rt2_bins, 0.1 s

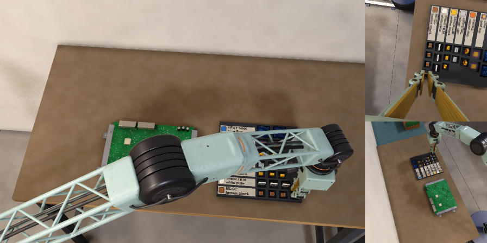R 415 -973 930, 0 2 -100, 100 -1 0, 11. Base. Camera -82 -637 2223, 49 4 -87, 7 -100 -1

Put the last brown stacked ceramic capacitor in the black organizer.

0 128 128 128 128 128 128 255 128 128 128
